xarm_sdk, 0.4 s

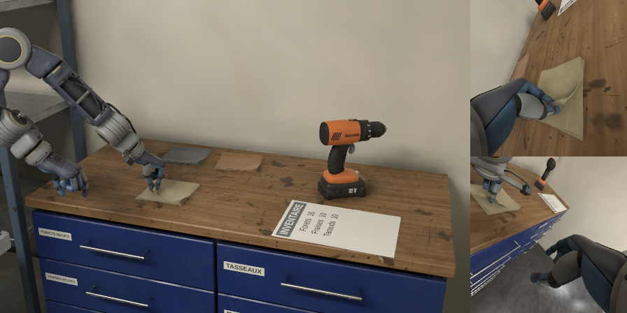R 535 201 1146, 0 18 -98, 99 17 3, 28, tips 13 12 104, 13 67 105, 5 37 63, -9 34 56. L 617 466 1055, -2 -2 -100, -67 -74 3, 0, tips 13 -33 105, 14 -46 106, 5 -36 63, -8 -34 55. Camera 1283 -813 1726, -29 88 -38, 95 31 0
right.set_servo_cartesian([534.8, 200.7, 1146.0, 178.2, -10.2, 99.9])
right.set_gripper_position(293)
right.move_thumb(13.0, 11.6, 104.4)
right.move_index(13.1, 67.3, 105.3)
right.move_middle(5.1, 36.6, 62.6)
right.move_ring(-8.5, 33.7, 55.8)
left.set_servo_cartesian([617.1, 466.1, 1054.8, 178.5, 0.2, -42.4])
left.set_gripper_position(0)
left.move_thumb(12.6, -33.5, 105.1)
left.move_index(13.6, -46.1, 106.2)
left.move_middle(5.4, -36.4, 62.7)
left.move_ring(-8.4, -34.0, 55.4)

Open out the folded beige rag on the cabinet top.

right.set_servo_cartesian([558.8, 265.9, 1133.4, 179.9, -13.1, 97.6])
right.set_gripper_position(294)
right.move_thumb(13.0, 11.5, 104.4)
right.move_index(13.1, 67.5, 105.3)
right.move_middle(5.1, 36.6, 62.7)
right.move_ring(-8.6, 33.7, 56.1)
left.set_servo_cartesian([630.3, 479.3, 1087.2, 178.4, 0.3, -53.1])
left.move_thumb(13.5, -44.0, 102.7)
left.move_index(15.8, -36.3, 103.3)
left.move_middle(5.4, -36.4, 60.7)
left.move_ring(-8.3, -34.0, 55.0)
